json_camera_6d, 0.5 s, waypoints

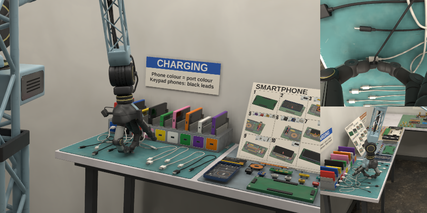R -110 159 1620, 8 98 18, 49 -20 85, 12, tips 0 -19 158, 30 126 156, 0 17 161, -30 127 155. Camera 495, 5 -98 -20
{"arm": {"position": [-0.110, 0.159, 1.620], "rotation": [-0.866, -0.022, 0.500, 0.494, -0.198, 0.847], "gripper": 0.012, "thumb": [0.000, -0.019, 0.158], "index": [0.030, 0.126, 0.156], "middle": [0.000, 0.017, 0.161], "ring": [-0.030, 0.127, 0.155]}}

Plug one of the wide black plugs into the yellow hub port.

{"arm": {"position": [-0.110, 0.158, 1.620], "rotation": [-0.868, -0.022, 0.496, 0.490, -0.203, 0.848], "gripper": 0.000, "thumb": [0.000, -0.015, 0.157], "index": [0.030, 0.126, 0.156], "middle": [0.000, 0.012, 0.159], "ring": [-0.030, 0.126, 0.156]}}
